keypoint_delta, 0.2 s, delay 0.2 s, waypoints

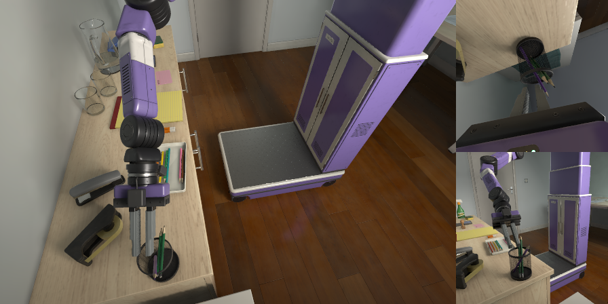R -192 520 143, 3 58 -82, 100 0 3, 18. Camera 649, 0 78 63, 100 1 0

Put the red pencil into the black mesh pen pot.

R494468539510516514492502502
